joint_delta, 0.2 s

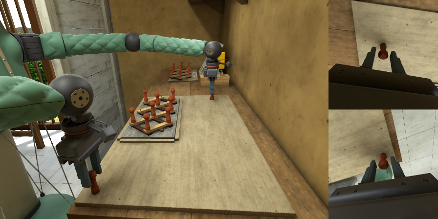R joints 93 55 -103 117 -94 80 -118, 681 -247 67, 0 0 -100, 0 -100 0, 38. L joints 88 47 -94 67 91 -84 21, 958 471 68, 0 0 -100, 0 -100 0, 38. Torso joints 605. Camera 969 -577 387, -24 89 -37, 97 24 -7

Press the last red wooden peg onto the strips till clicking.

R499500501498506501497462 L500500500500500499500462
